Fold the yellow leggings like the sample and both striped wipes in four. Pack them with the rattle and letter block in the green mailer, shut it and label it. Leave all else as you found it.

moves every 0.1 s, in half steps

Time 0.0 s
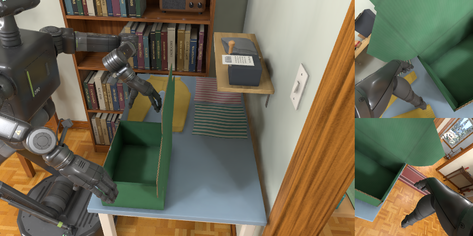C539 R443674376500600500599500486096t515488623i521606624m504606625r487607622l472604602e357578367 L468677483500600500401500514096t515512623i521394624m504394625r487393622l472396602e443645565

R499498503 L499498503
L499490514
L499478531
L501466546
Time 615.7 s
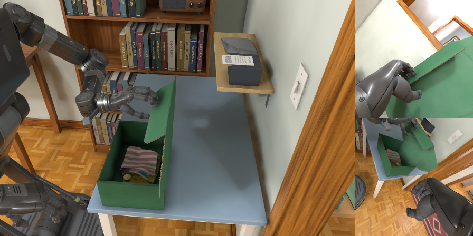C539 R422651340500600500581500559044t515517624i521576625m504576625r487577621l472579610e333579306 L479647439589546493454589503046t515483624i521424626m504421626r488422621l473421609e413648522

Li500500499
Li500499500
Li500498500
L502502503
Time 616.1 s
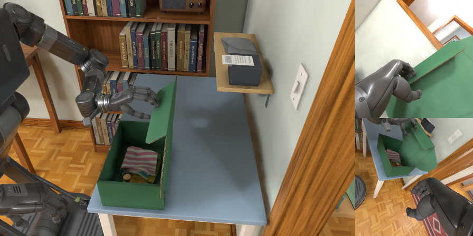C539 R422651340500600500581500559044t515517624i521576625m504576625r487577621l472579610e333579306 L479648439589546493454589503044t515483624i521423625m504425625r488422621l473421609e413648522

L498498504
L493492504m500504499
L491488505
L491486505501500502500m500503499
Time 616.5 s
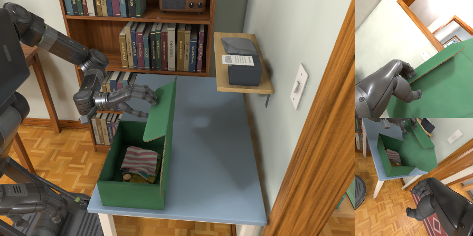C539 R422651340500600500581500559044t515517624i521576625m504576625r487577621l472579610e333579306 L477645439588546493454589503044t515483624i521423625m504426625r488422621l473421609e413648523

L493486504m500502499
L493484504m500501499
L496482505
L498480504m500501500
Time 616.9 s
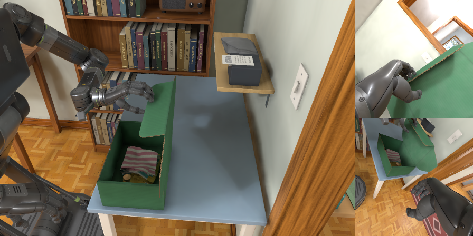C539 R422651340500600500581500559044t515517624i521576625m504576625r487577621l472579610e333579306 L476642440588546493454589503044t515483624i521423625m504425624r488422621l473421609e413648523

L498480504m500501500
L499480503m500500501
L499478503
L501482502m500499500
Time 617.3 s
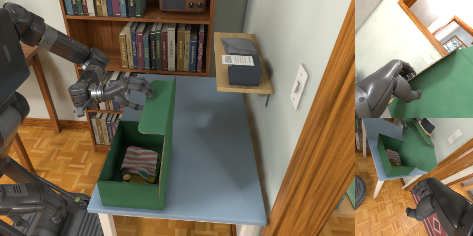C539 R422651340500600500581500559044t515517624i521576625m504576625r487577621l472579610e333579306 L475638440588547494453588503045t515483624i521423625m504425625r488422621l473421609e413647523

hold
hold
hold
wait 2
L502502503m500500501e504494500
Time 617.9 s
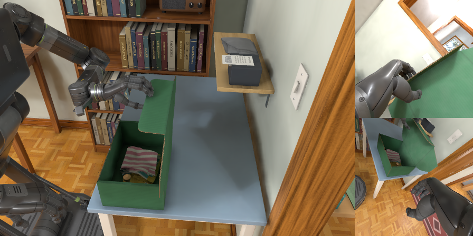C539 R422651340500600500581500559044t515517624i521576625m504576625r487577621l472579610e333579306 L475637440588547494453588503045t515483624i521423625m504423625r488422621l473421609e414647523

hold
hold
hold
R517490506503506501500t500502500i500498500m500498500r500498500l500499499 L499492503499500503500i500501500
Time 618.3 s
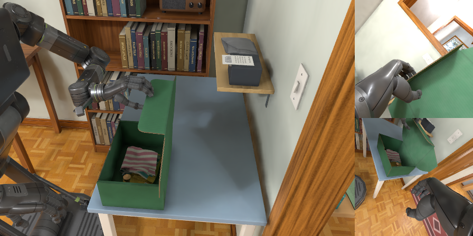C539 R422651340500600500581500559044t515517624i521576625m504576625r487577621l472579610e333579306 L475638440588547494453588503046t515483624i521423625m504423626r488422621l473421609e414646523

R534482508506512503500t500505500m500499500l500498499 L496484505501500506500
R545476511509516504500t500502500m500498500l500499500 L493478504500500509500m500501499
R545478511509516504500t500504500i500498500 L491478508500500509500
R544476512509516504500t500499500i500500501 L485480518497506515500
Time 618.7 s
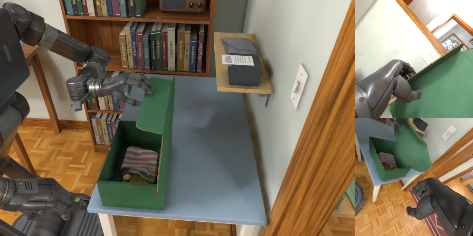C539 R430647342498600505586499551038t515521624i521574625m504574625r487575621l472577609e338584304 L474634440586551494449586504045t515483624i521423625m504423625r488422621l473421609e415645523

R543476510509516504500i500501500 L478484531496512521500
R543476510508516502500i500501500 L473486541493516525500
R542476513506516503500 L471488542494516526500
R544476512506516503500 L472488539494516526500e490466559
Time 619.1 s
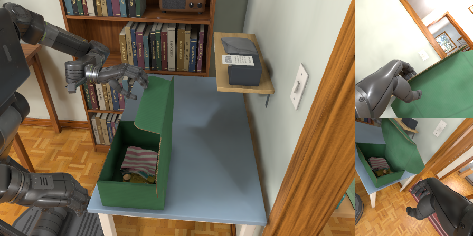C539 R438643344496599512591499541039t515520624i521574625m504574625r487575621l472577609e345591303 L469632447576563484437577506045t515483624i521423625m504423625r488422621l473421609e413641533

R543478510509516504500 L476488539494514526500t500497500i500502500m500502500r500502500l500502500e489462557
R542478508509516504500 L488490548492510526500t500493500i500503500m500501500r500506500l500505500e481460564
R543478510508516502500 L502492561492504526500t501491499i500505500m500502500r500503500l500502500e476456567
R544476512508516502500 L512496569492502526500t501491499i500505500m500503500
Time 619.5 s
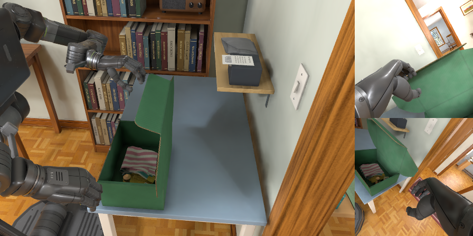C539 R447639346495598518595499531039t515520624i521574625m504574625r487575621l472577609e353598303 L466631455562575476425565508037t515477624i521426625m504425625r488426621l472424609e409634545

R542476513508516502500 L515496570492502526500t500503500i500499500m500501500
R541476511508514502500 L515496567491502524500
R541480511507514505500 L515496567492502526500
R543486515506516503500 L514496568492502526500
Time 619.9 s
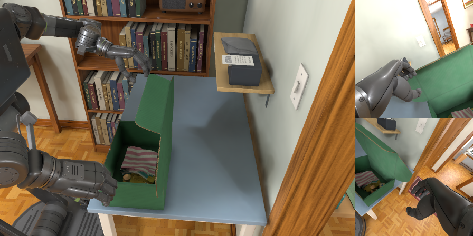C539 R455635348495597524598500521039t515520624i521574625m504574625r487575621l472577609e362604304 L468631468548583471415552505039t515479624i521426625m504426625r487425621l472424609e402624558

R541494523507516500500 L514496568492502526500
R540500526506514499500 L514498568492500526500
R541500527506514499500 L516496564493500525500
R540500526506514499500 L531500549492498523500e487466517
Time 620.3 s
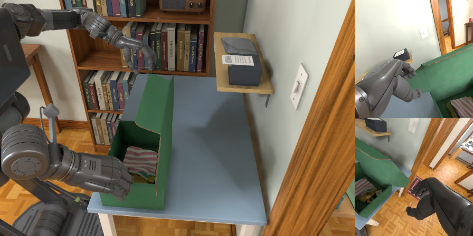C539 R462634352497596529599500512039t515520624i521574625m504574625r487575621l472577609e371609307 L470631480535587466408538504039t515480624i521426625m504426625r487425621l472424609e394614566

R540502526506514499500 L547504533493496520500
R542502525506514499500 L557508523495496519500
R542502525505516501500 L558510520496496521500
R540500526505516501500 L559510522496494521500
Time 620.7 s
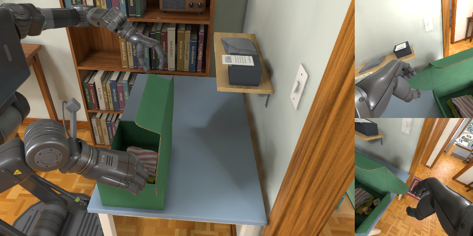C539 R472635358500594534600499500039t515520624i521574625m504574625r487575621l472577609e379613310 L480632487521590463403523500039t515480624i521426625m504426625r487425621l472424609e397613565

R540500526506514499500 L557510523495494519500
R538500527506514499500 L557508523495494519500
R537500525506514499500 L554508522495494519500
R537498525506516499500 L556506521495494519500
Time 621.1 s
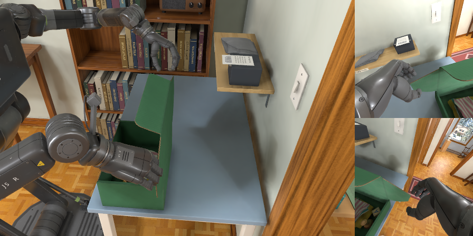C539 R480635363504593537600500490039t515520624i521574625m504574625r487575621l472577609e386615314 L492635491510591460400509496039t515480624i521426625m504426625r487425621l472424609e404613560

R539500524506516499500 L551508521495496519500
R539500524506514499500 L533504513
R537500525506512499500 L513500506
R522498518503508498500 L498498501500498500500
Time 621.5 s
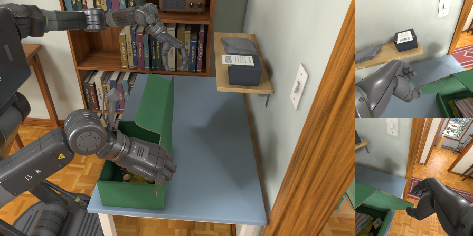C539 R489636368508591541598500481039t515520624i521574625m504574625r487575621l472577609e393617319 L499636494502590458400500494039t515480624i521426625m504426625r487425621l472424609e410613556

hold
R497498499500502500500
hold
hold
